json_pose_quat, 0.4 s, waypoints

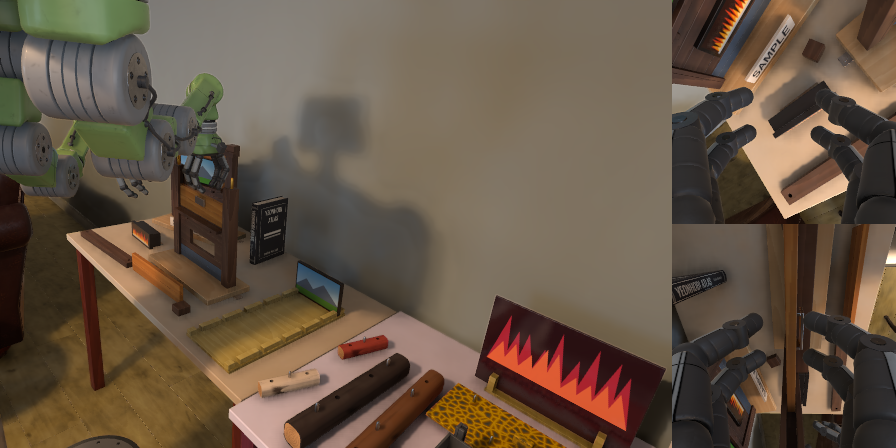R 505 234 268, 3 -1 -100, -100 0 -3, 33, tips 18 -25 147, 18 24 147, -18 25 146, -18 -25 147. L 448 524 195, 53 -1 -85, -57 -75 -35, 51, tips 19 34 147, 18 -34 147, -18 -33 146, -18 34 147. Base. Camera -129 -805 627, 71 61 -35, 68 -73 11
{"right": {"position": [0.505, 0.234, 0.268], "rotation": [0.008, -0.708, 0.706, -0.013], "gripper": 0.033, "thumb": [0.018, -0.025, 0.147], "index": [0.018, 0.024, 0.147], "middle": [-0.018, 0.025, 0.146], "ring": [-0.018, -0.025, 0.147]}, "left": {"position": [0.448, 0.524, 0.195], "rotation": [0.096, -0.898, 0.343, -0.259], "gripper": 0.051, "thumb": [0.019, 0.034, 0.147], "index": [0.018, -0.034, 0.147], "middle": [-0.018, -0.033, 0.146], "ring": [-0.018, 0.034, 0.147]}, "base": [0.000, 0.000, 0.000]}

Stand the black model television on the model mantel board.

{"right": {"position": [0.610, 0.133, 0.278], "rotation": [0.035, -0.700, 0.712, -0.039], "gripper": 0.032, "middle": [-0.018, 0.025, 0.147]}, "left": {"position": [0.449, 0.524, 0.195], "middle": [-0.018, -0.034, 0.146]}}
